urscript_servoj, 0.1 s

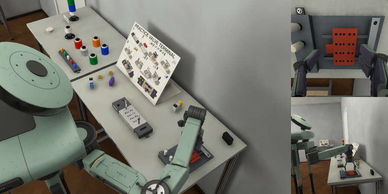R joints 71 99 -82 111 -79 94 -56, 665 -115 49, 0 0 -100, 99 12 0, 88. Torso joints 585. Base. Camera 152 -645 1115, 33 62 -71, 88 -47 1
servoj([1.2423, 1.7212, -1.4320, 1.9457, -1.3793, 1.6454, -0.9710])
rq_move(68)
set_torso([0.585])
set_base([0.000, 0.000, 0.0000])

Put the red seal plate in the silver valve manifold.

servoj([1.2362, 1.7201, -1.4349, 1.9413, -1.3816, 1.6435, -0.9706])
